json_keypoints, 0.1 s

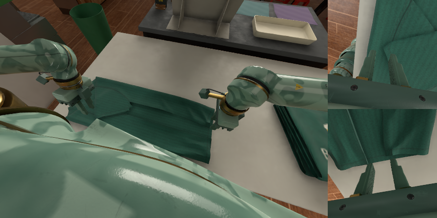R 357 -97 80, -6 -2 -100, 99 13 -6, 31. L 204 393 83, -29 -3 -96, 95 13 -29, 26. Base. Head 24 64. Camera 150 25 487, 40 18 -90, 41 -91 0
{"right": {"points": [364.0, -94.4, 199.7, 331.8, -100.4, 81.4, 382.4, -93.8, 78.4]}, "left": {"points": [238.9, 396.8, 197.8, 226.0, 395.9, 76.3, 182.8, 390.0, 89.5]}, "base": [0.0, 0.0, 0.000], "head": [0.419, 1.116]}

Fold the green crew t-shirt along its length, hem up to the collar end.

{"right": {"points": [363.8, -94.4, 199.7, 331.5, -100.4, 81.5, 382.0, -93.8, 78.4]}, "left": {"points": [238.4, 396.8, 197.8, 225.6, 395.9, 76.4, 182.4, 390.0, 89.5]}, "base": [-21.2, 7.1, 0.000]}
